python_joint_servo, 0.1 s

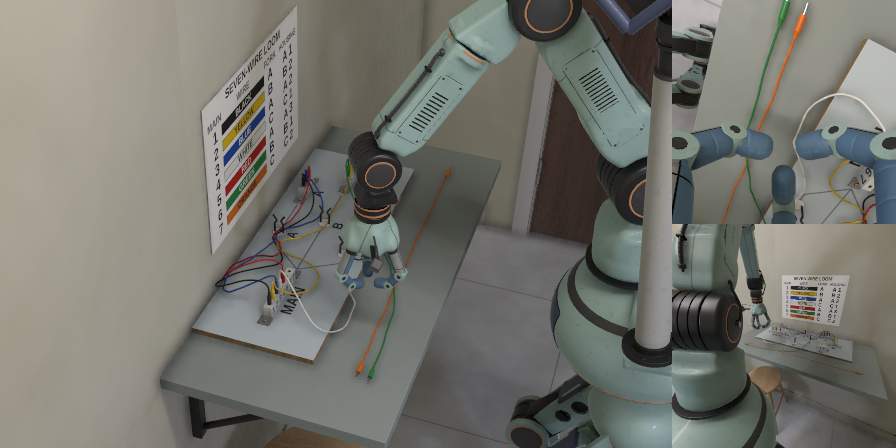R joints -26 21 117 -8 35 39, 370 186 120, 1 -1 -100, 99 -11 1, 20, tips 0 -18 133, 15 9 133, -16 9 132. Torso joints 274. Base. Camera -15 1445 1254, 26 -75 -61, -94 -35 2
arm.servo_j([-0.460, 0.360, 2.045, -0.131, 0.616, 0.675])
arm.gripper.move(0.020)
arm.move_thumb(0.000, -0.018, 0.133)
arm.move_index(0.015, 0.009, 0.133)
arm.move_middle(-0.016, 0.009, 0.132)
torso.move(0.274)
base.move(0.000, 0.000, 0.000)

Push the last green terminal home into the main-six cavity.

arm.servo_j([-0.570, 0.408, 2.032, -0.132, 0.593, 0.609])
